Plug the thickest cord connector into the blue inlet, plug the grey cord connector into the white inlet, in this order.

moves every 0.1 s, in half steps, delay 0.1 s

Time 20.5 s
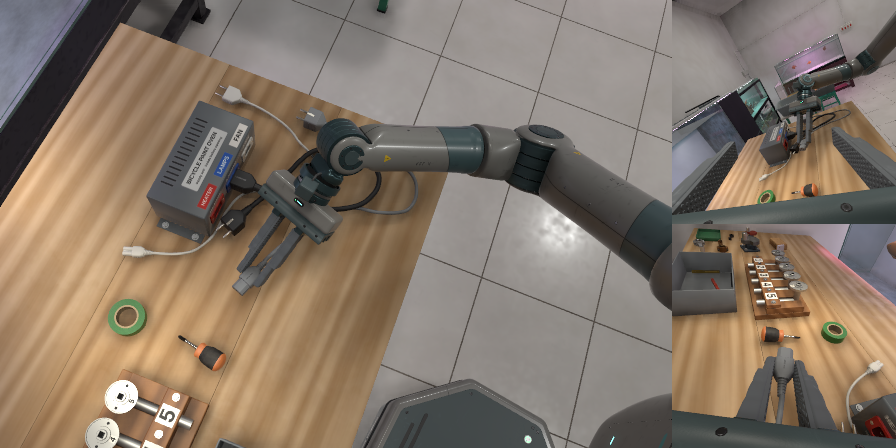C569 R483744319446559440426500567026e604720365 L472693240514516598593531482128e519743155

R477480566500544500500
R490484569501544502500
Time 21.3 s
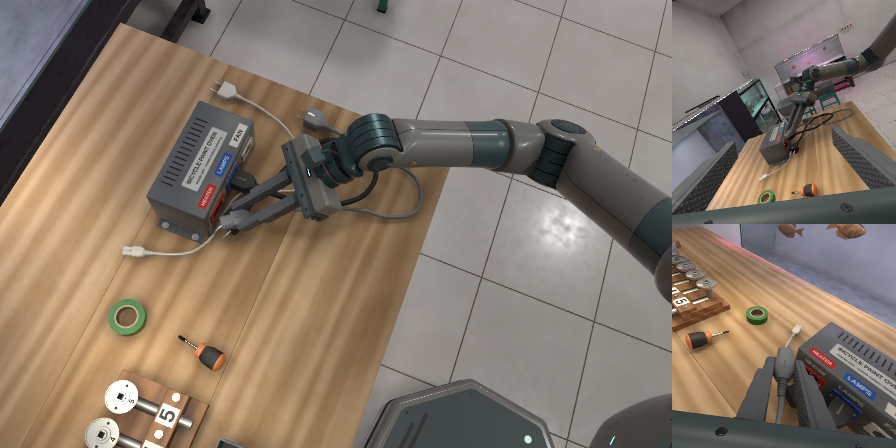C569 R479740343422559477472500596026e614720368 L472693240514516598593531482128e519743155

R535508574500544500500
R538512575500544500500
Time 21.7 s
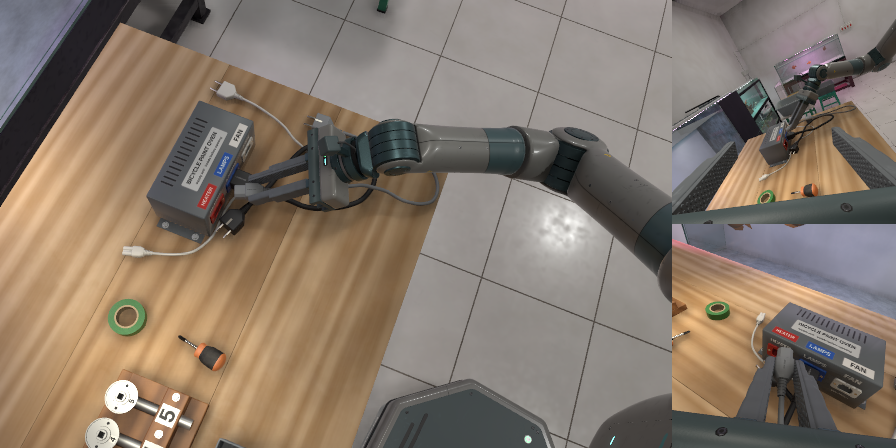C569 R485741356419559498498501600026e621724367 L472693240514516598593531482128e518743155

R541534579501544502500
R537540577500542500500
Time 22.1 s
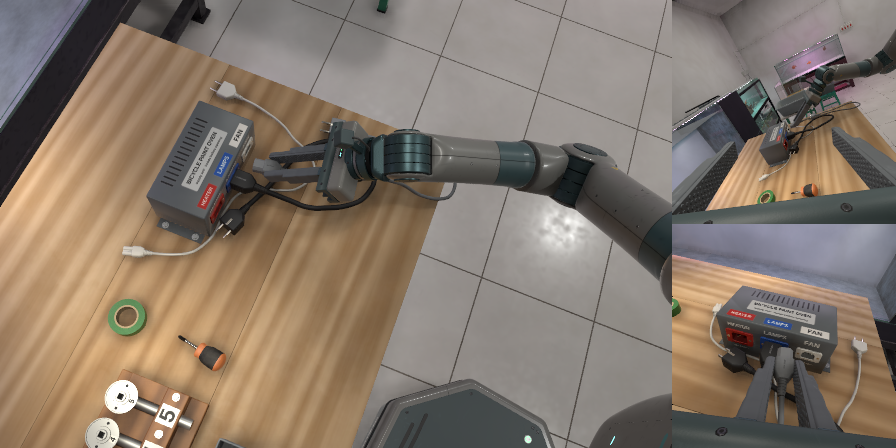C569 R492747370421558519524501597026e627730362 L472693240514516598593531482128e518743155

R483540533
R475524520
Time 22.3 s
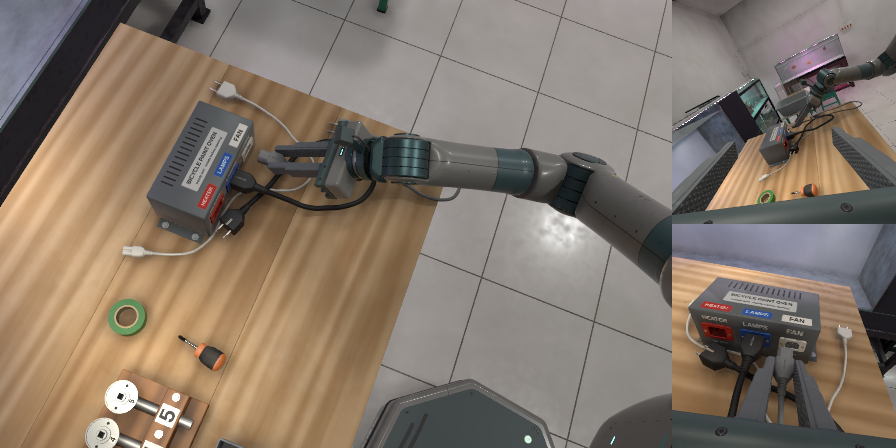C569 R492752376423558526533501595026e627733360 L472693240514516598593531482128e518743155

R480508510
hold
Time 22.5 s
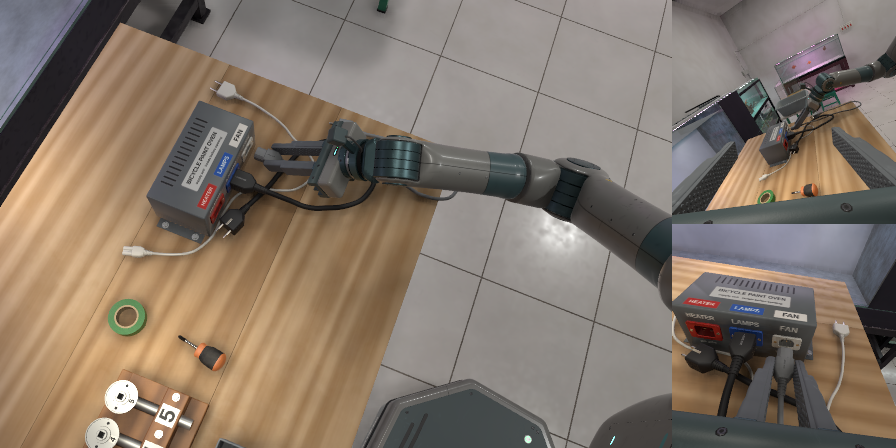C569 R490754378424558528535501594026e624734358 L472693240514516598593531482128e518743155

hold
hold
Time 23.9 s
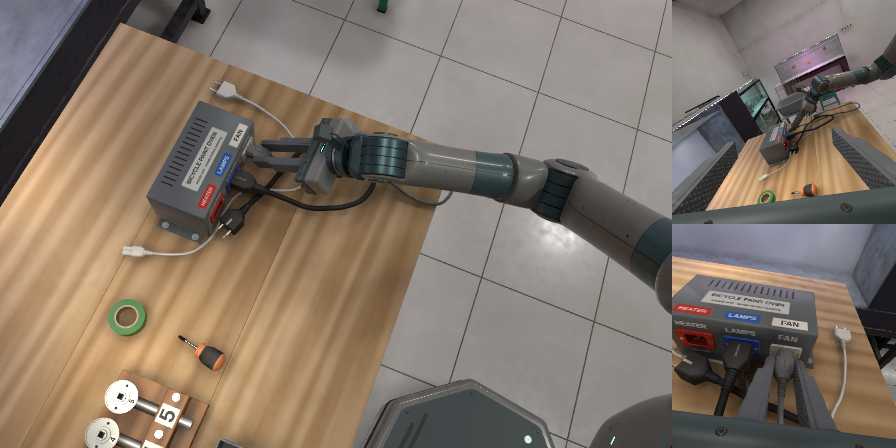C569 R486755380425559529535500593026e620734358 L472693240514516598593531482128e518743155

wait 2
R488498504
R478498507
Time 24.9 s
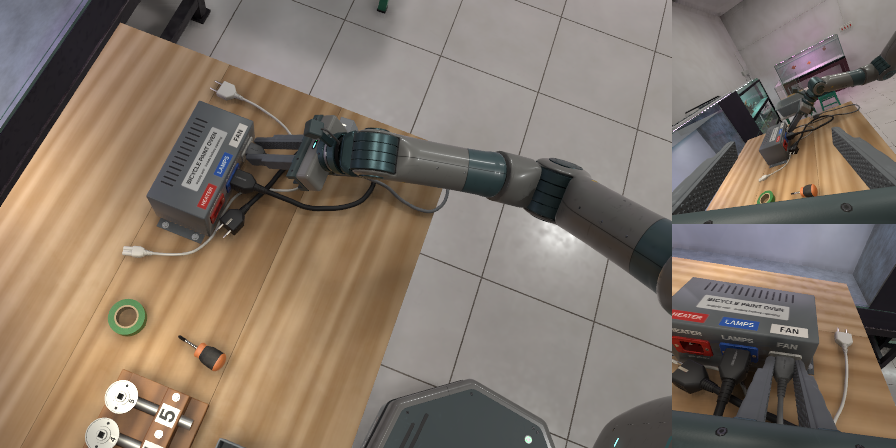C569 R483755381425560529536500593026e615733357 L473692240514516598593531482128e518743155

R492498503
R504498499
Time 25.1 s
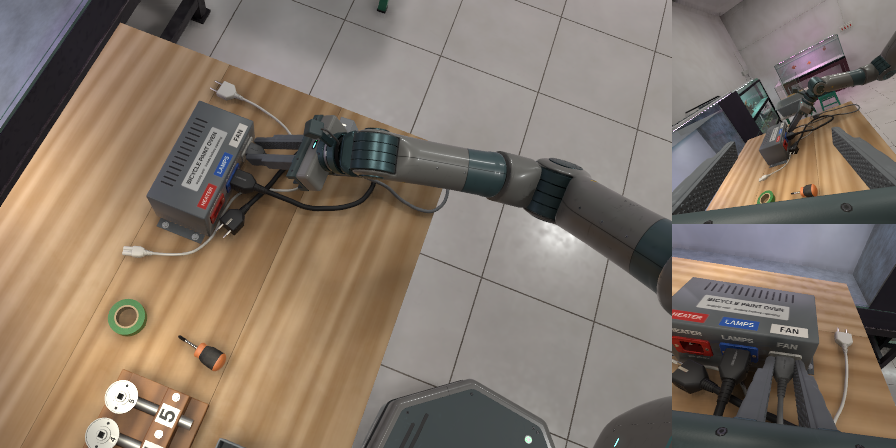C569 R483755381425560529536500593026e615733357 L473692240514516598593531482128e518743155

R506496498
hold
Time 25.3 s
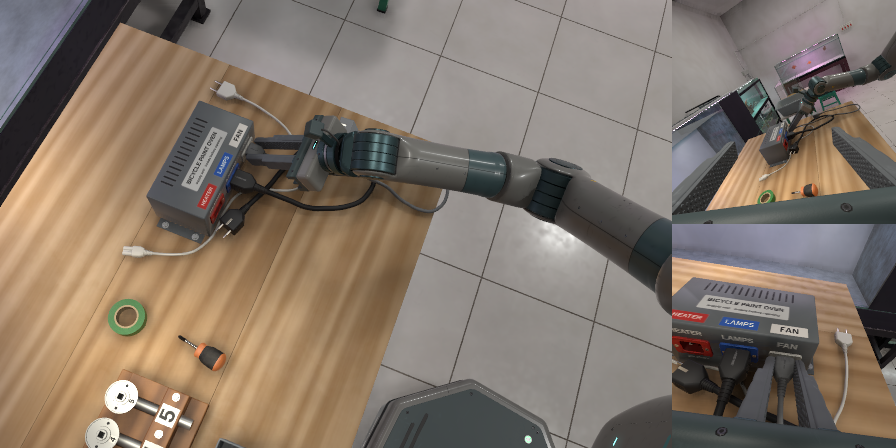C569 R483755381425559529536500593026e616733357 L472693240514516598593531482128e518743155

R503496498
L506496498
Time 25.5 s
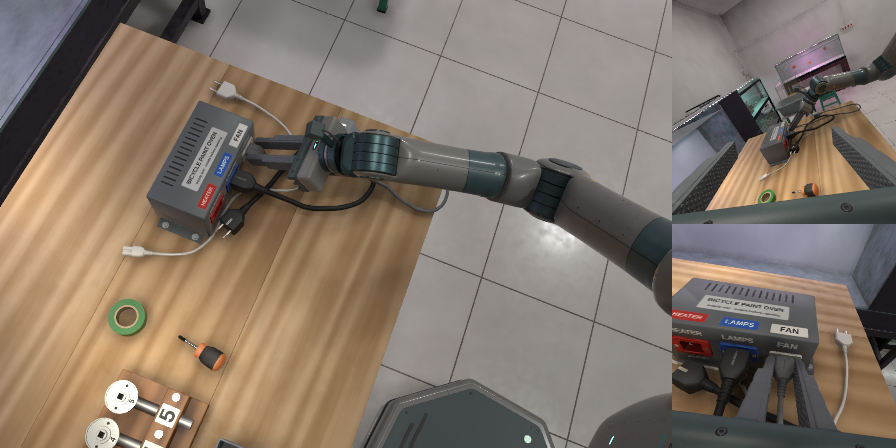C569 R483755381425559529536500593026e617734357 L472693241514516598593531482128e518743155

R506496498
L503498498
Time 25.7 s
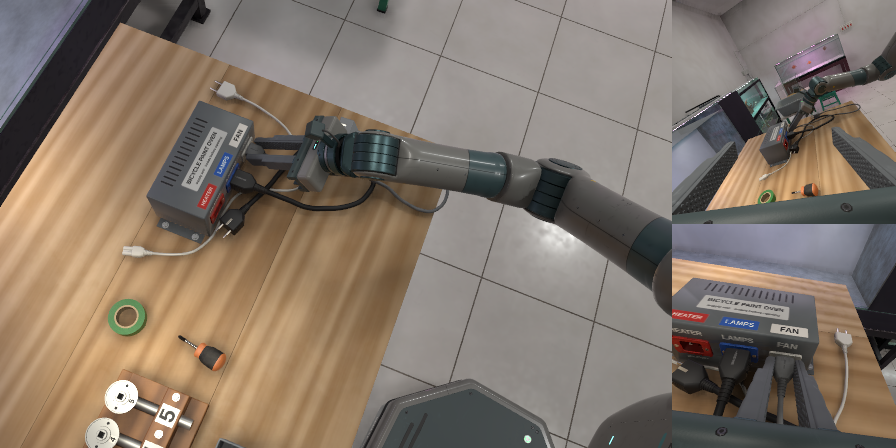C569 R483755381425559529536500593026e617734357 L472693240514516598593531482128e518743155

hold
R502496499
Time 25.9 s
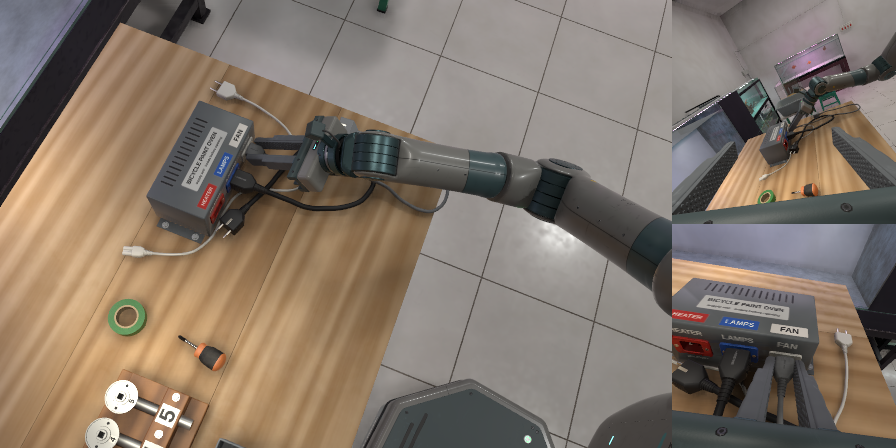C569 R483755381424559529536500593026e617734357 L472693240514516598593531482128e518743154

R502498499500500500517
hold
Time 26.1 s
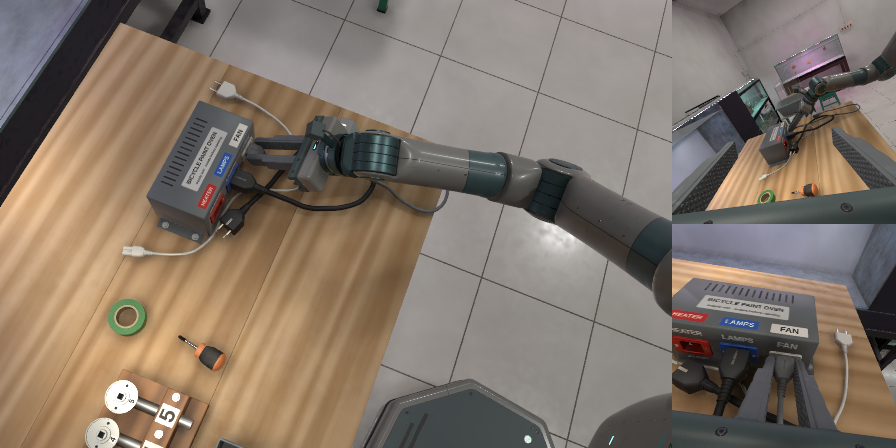C569 R483755381425559529536500593027e617734357 L472693240514516598593531482128e519743154

hold
hold
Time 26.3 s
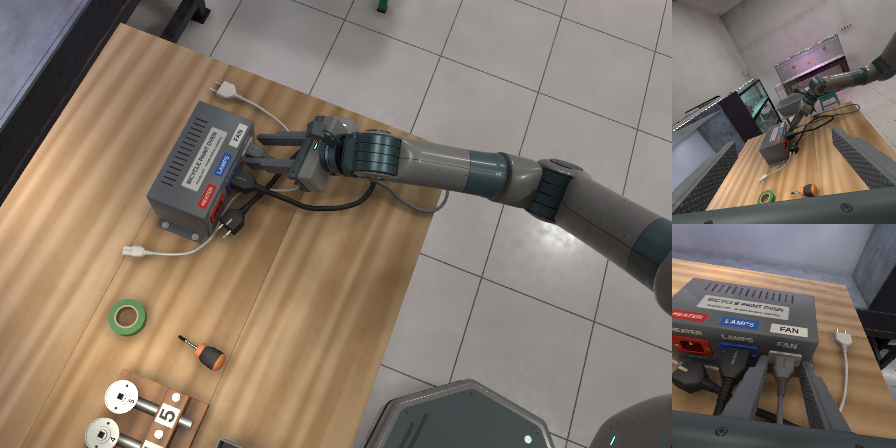C569 R483755381425559529536500593043e617734357 L473693240514516598593531482128e519743154

R502496499
R508478497
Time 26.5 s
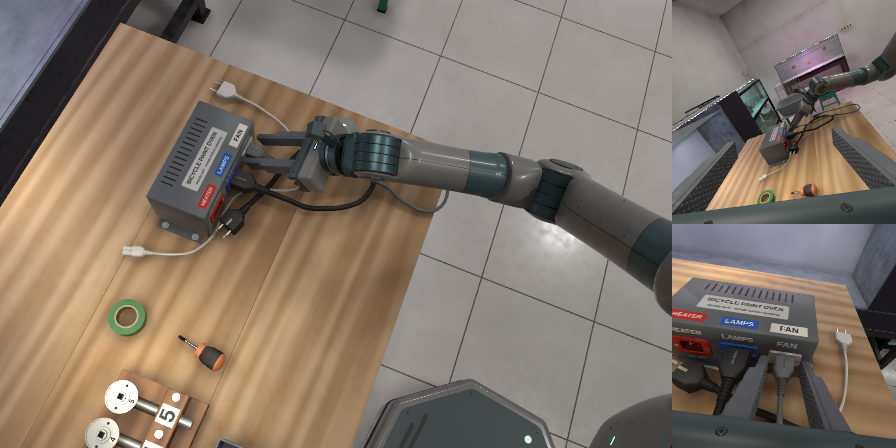C569 R483755381425559529536500593043e617734357 L472693240514516598593531481128e519743154

R518456494500500500504
R527434492
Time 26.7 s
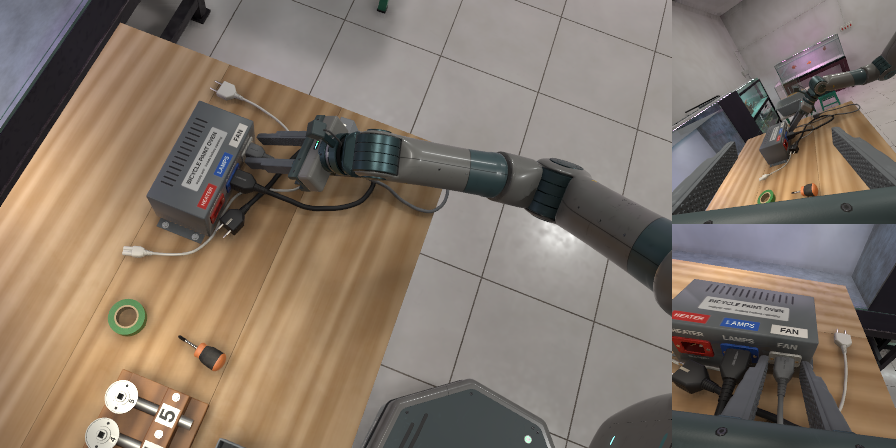C569 R483753380425559529536500593043e617734357 L472693240514516598593531482128e519743154

R534424489500500500508
R542418485
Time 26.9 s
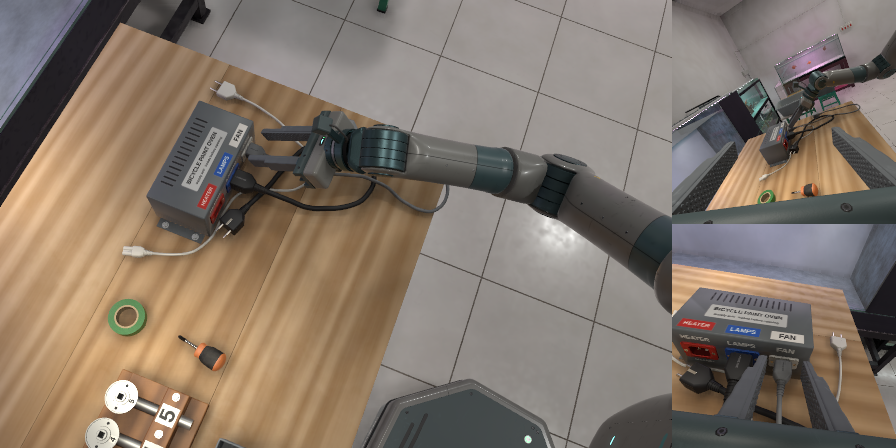C569 R486747380425559529536500593055e618732359 L472693240514516598593531482128e519743154

R549418482500500500513
R557424479
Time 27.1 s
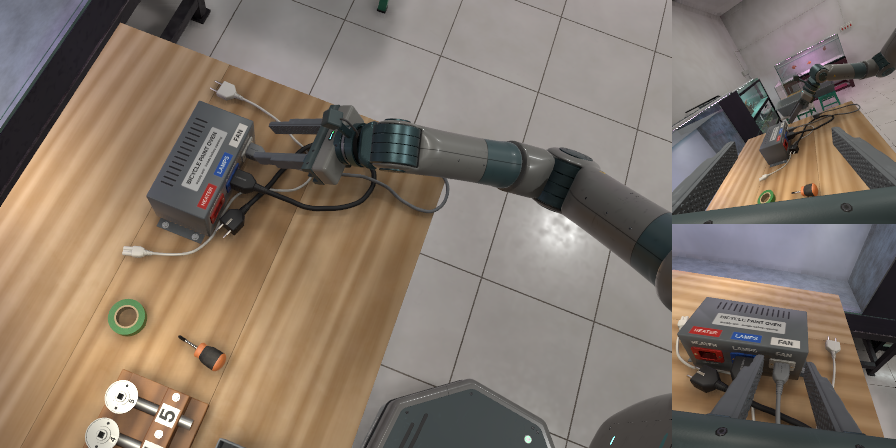C569 R489740378425559529536500593067e620731361 L472693240514516598593531482128e519743154

R563432477500500500509e534476527 L503498500
R555448480
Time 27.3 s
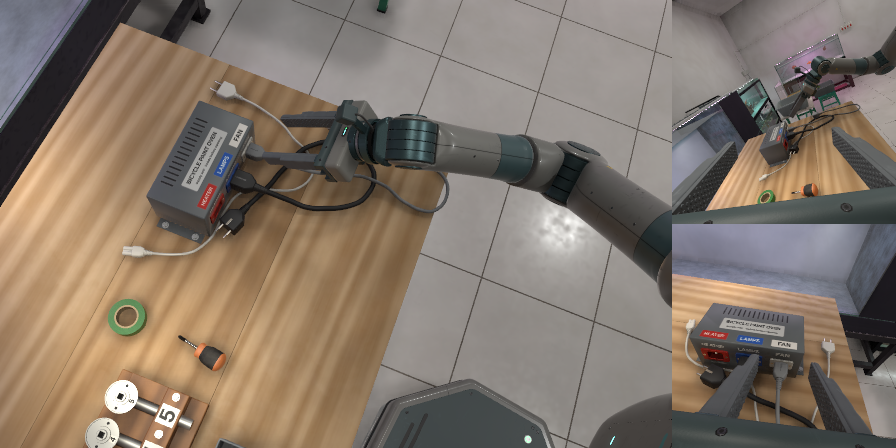C569 R494734376425559529536500593077e622729363 L472693240514516598593531482128e519743154

R543462484
R525478490
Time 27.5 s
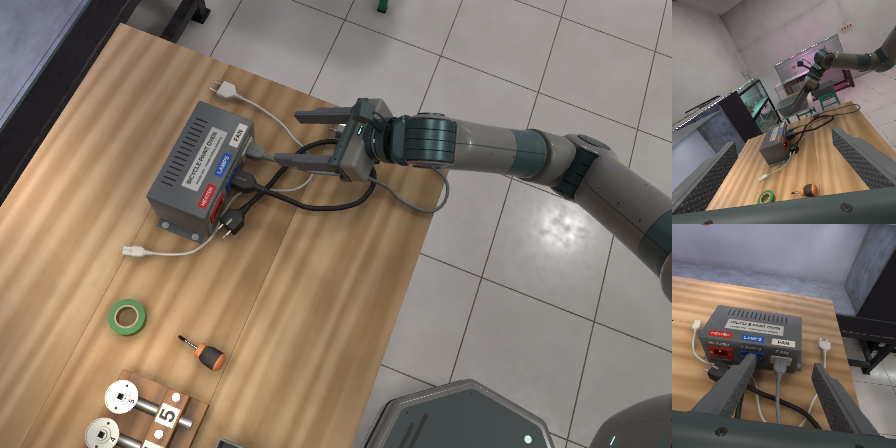C569 R499729375424559529536500593077e625727366 L472693240514516598593531482128e519743155

hold
hold
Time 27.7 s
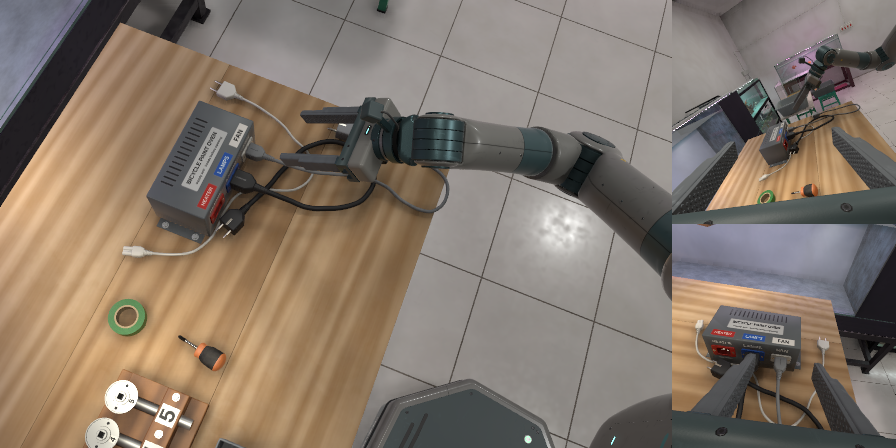C569 R501727374425559529536500593077e627726366 L472693240514516598593531482128e518743155

hold
R502498499
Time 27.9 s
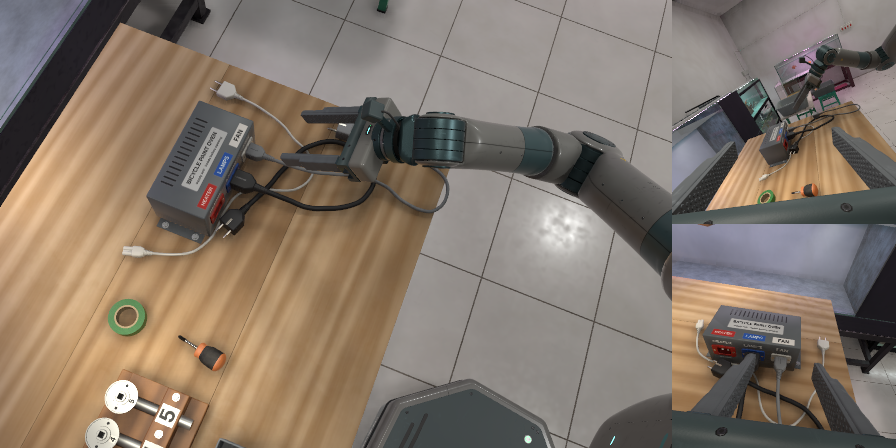C569 R501727374425559529536500593077e627726367 L472693240514516598593531482128e518743155

hold
hold
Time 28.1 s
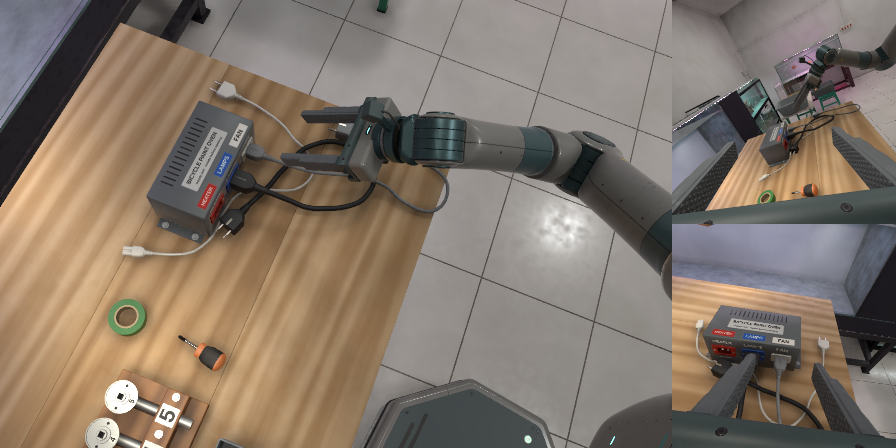C569 R501727374425559529536500593077e627726367 L472693240514516598593531482128e518743155

hold
hold
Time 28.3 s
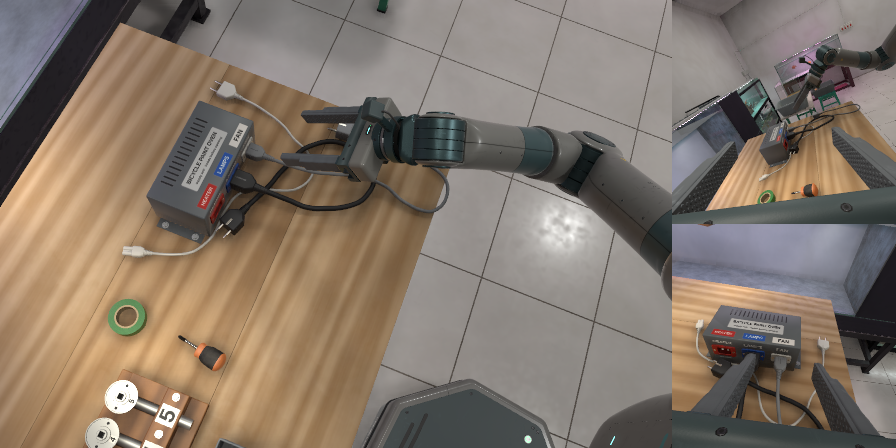C569 R501727374425559529536500593077e627726367 L472693240514516598593531482128e518743155

hold
hold
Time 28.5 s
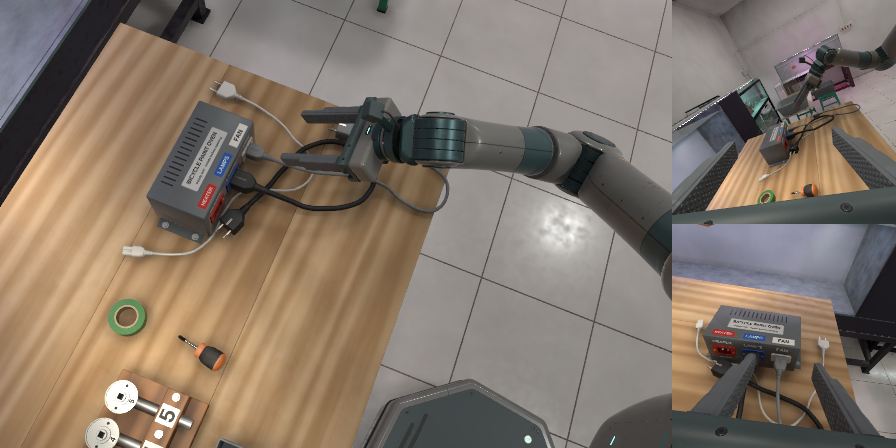C569 R501727374425559529536500593077e627726367 L472693240514516598593531482128e518743155

done
